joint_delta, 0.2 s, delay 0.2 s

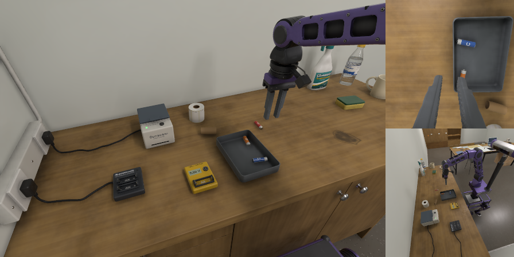R joints -14 17 -8 88 1 73 12, 514 62 160, 4 -1 -100, 10 99 -1, 23. Torso joints 54. Camera 59 453 532, 77 -22 -60, -31 -95 -5

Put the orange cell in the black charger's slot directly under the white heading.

R481595505480503408550500
